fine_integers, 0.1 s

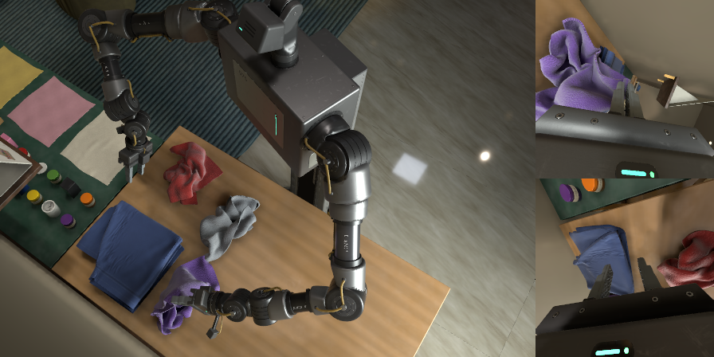R 473 -268 972, 39 15 -91, -85 -32 -42, 45. L 580 174 963, 66 -67 -35, 23 -26 94, 4. Base. Camera 548 658 2482, -25 -38 -89, -81 59 -3
47253,-26807,97156,-22709,15667,-3434,4468,57978,17350,96261,18202,7291,5275,444,0,0,0

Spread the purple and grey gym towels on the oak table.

47245,-26831,97131,-22709,15670,-3432,4468,57387,17536,99576,17708,8190,6073,602,-14,0,1
